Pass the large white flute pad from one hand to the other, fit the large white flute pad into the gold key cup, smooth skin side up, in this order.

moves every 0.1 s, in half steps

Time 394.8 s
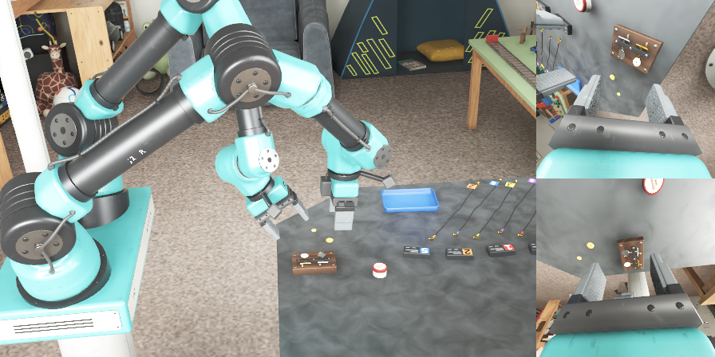C528 R526696567491600499506500400070 L500699570553585503416553495070

done
